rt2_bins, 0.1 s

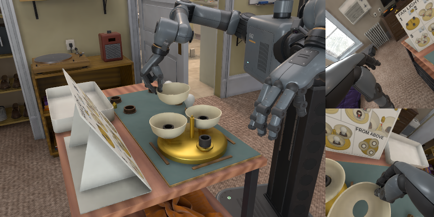R 531 36 155, -31 10 -95, 91 -27 -33, 0, tips 17 38 123, 24 53 124, 6 51 124, -13 42 57. L 351 571 277, 0 0 -100, -94 -35 0, 96, tips 17 13 122, 29 -106 123, 6 -107 125, -18 -107 121. Camera 630 1012 518, -11 -90 -41, -99 13 -3

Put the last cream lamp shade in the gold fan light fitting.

0 124 146 132 129 128 140 255 128 128 128 128 128 128 128 128 128 128 128 128 128 128 128 128 128 128 0 128 128 128 128 128 128 128 128 128 128 128 128
